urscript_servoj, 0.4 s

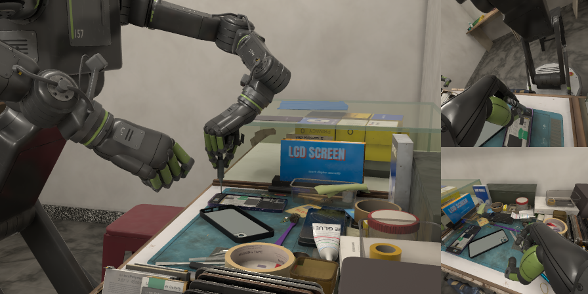R joints 105 86 -145 124 31 -6 92, 370 -243 135, 0 65 -76, 100 0 0, 16, tips 17 25 107, 17 69 108, 6 44 74, -10 40 66, -21 39 59. L joints 75 25 -99 84 -63 76 87, 369 60 86, -6 4 -100, 81 58 -2, 2, tips 17 -34 124, 16 -56 126, 6 -45 62, -10 -44 56, -20 -38 54. Torso joints 450. Base. Camera 690 -953 349, -29 93 -21, 95 30 -1
servoj([1.8403, 1.4957, -2.5333, 2.1575, 0.5433, -0.0989, 1.6029]) # right
rq_move(213) # right
set_thumb([0.017, 0.025, 0.107]) # right
set_index([0.017, 0.069, 0.108]) # right
set_middle([0.006, 0.044, 0.074]) # right
set_ring([-0.010, 0.040, 0.066]) # right
set_little([-0.021, 0.039, 0.059]) # right
servoj([1.3050, 0.4436, -1.7337, 1.4690, -1.0929, 1.3184, 1.5233]) # left
rq_move(251) # left
set_thumb([0.017, -0.034, 0.124]) # left
set_index([0.016, -0.056, 0.126]) # left
set_middle([0.006, -0.045, 0.062]) # left
set_ring([-0.010, -0.044, 0.056]) # left
set_little([-0.020, -0.038, 0.054]) # left
set_torso([0.450])
set_base([0.000, 0.000, 0.0000])

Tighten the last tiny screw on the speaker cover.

servoj([1.8238, 1.4947, -2.5185, 2.1559, 0.5300, -0.0982, 1.6155]) # right
rq_move(212) # right
set_middle([0.006, 0.044, 0.073]) # right
set_little([-0.021, 0.040, 0.059]) # right
servoj([1.3226, 0.3452, -1.7695, 1.3864, -1.1007, 1.4615, 1.3125]) # left
rq_move(255) # left
set_thumb([0.018, -0.052, 0.118]) # left
set_index([0.020, -0.036, 0.118]) # left
set_ring([-0.010, -0.044, 0.055]) # left
set_little([-0.020, -0.038, 0.055]) # left
set_base([0.000, 0.000, -0.0001])
